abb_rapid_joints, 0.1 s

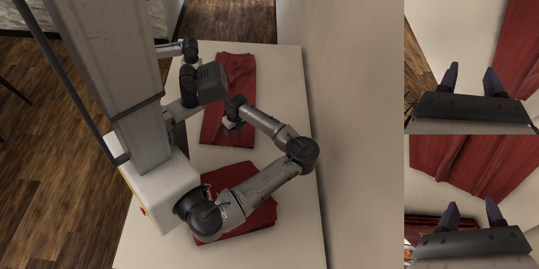R joints 95 8 -97 104 93 -82 10, 413 69 902, 0 0 -100, 100 -7 0, 54. L joints 84 75 -80 107 90 -94 68, 456 445 932, 0 0 -100, 58 -81 0, 52. Torso joints 229. Base. Camera -108 -450 1905, 32 48 -82, 81 -59 -3
T_ROB_R: MoveAbsJ [95.0,8.0,-97.2,104.3,93.3,-82.3,10.0], vmax, fine, tool0;
T_ROB_R: g_MoveTo 53.5;
T_ROB_L: MoveAbsJ [84.3,75.4,-80.3,107.5,89.6,-94.4,67.5], vmax, fine, tool0;
T_ROB_L: g_MoveTo 52.3;
Set_torso [228.9];
Set_base [0.0,0.0,0.0];

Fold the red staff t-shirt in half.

T_ROB_R: MoveAbsJ [94.7,9.6,-97.3,103.7,93.0,-82.4,3.7], vmax, fine, tool0;
T_ROB_L: MoveAbsJ [83.3,74.8,-80.0,113.6,89.8,-94.1,66.7], vmax, fine, tool0;
